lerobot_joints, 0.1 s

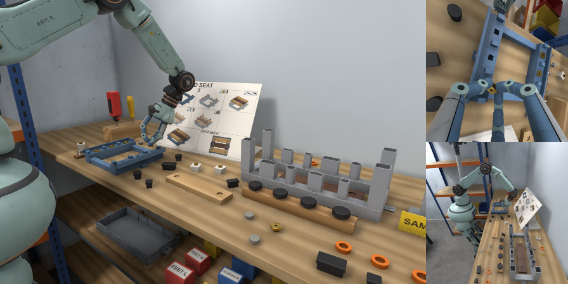R joints 4 48 87 16 70 -93, 446 30 74, -45 29 -84, 24 95 20, 11, tips 0 -17 146, 5 3 141, -13 11 146. Torso joints 307. Base. Camera -107 -726 354, 74 60 -30, 63 -78 -2
{"j1.pos": 4.2, "j2.pos": 47.9, "j3.pos": 86.9, "j4.pos": 16.2, "j5.pos": 69.6, "j6.pos": -93.1, "grip.pos": 8, "thumb_x.pos": 0.0, "thumb_y.pos": -16.5, "thumb_z.pos": 146.2, "index_x.pos": 5.2, "index_y.pos": 3.2, "index_z.pos": 141.1, "middle_x.pos": -13.3, "middle_y.pos": 11.4, "middle_z.pos": 146.3, "t1.pos": 306.8, "forward.pos": 0.0, "left.pos": 0.0, "turn_left.pos": 0.0}

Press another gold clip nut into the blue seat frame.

{"j1.pos": 0.5, "j2.pos": 41.5, "j3.pos": 98.0, "j4.pos": 14.2, "j5.pos": 55.7, "j6.pos": -85.0, "grip.pos": 0, "thumb_x.pos": 0.0, "thumb_y.pos": -8.4, "thumb_z.pos": 142.5, "index_x.pos": 4.6, "index_y.pos": 3.2, "index_z.pos": 141.2, "middle_x.pos": -6.9, "middle_y.pos": 0.0, "middle_z.pos": 141.6, "t1.pos": 306.8, "forward.pos": 0.0, "left.pos": 0.0, "turn_left.pos": 0.0}
